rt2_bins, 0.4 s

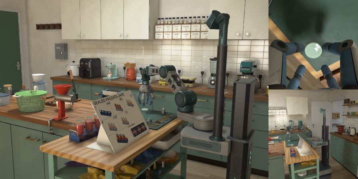R 658 -293 73, 2 -1 -100, 98 20 2, 66, tips 0 -42 157, 43 0 158, 0 43 158, -43 0 158. Base. Camera -428 1701 578, 51 -85 -17, -86 -51 1

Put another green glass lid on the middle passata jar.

0 131 128 124 130 132 127 150 128 128 128 128 128 128 128 128 128 128 128 128 128 128 128
